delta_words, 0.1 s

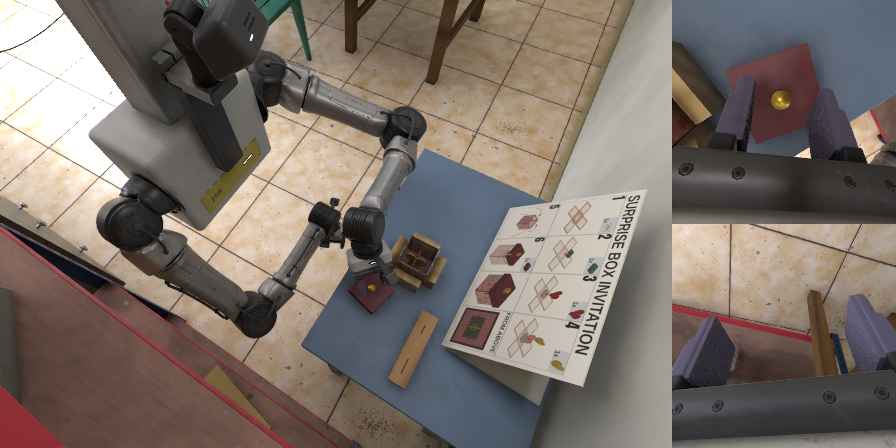R -70 1087 485, -3 100 2, 99 3 -10, 94. L 59 851 266, 14 87 -48, -96 0 -28, 46. Base. Camera 1687, -3 89 45, 100 4 0

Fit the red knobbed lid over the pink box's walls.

R right 0 L right 1 down 5 near 1 tipaway 0 close 15
